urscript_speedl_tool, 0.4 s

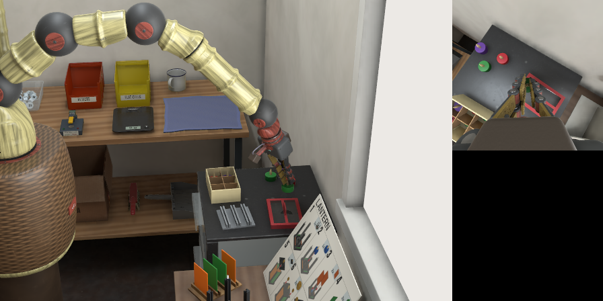R 188 1153 1877, 31 92 25, 64 -1 -77, 8. Camera 1255, 0 49 87, 100 0 0

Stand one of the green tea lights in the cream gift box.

speedl(in_tool([-0.071, -0.145, -0.031, 0.26, 0.00, -0.67]), a=5)
rq_move(238)
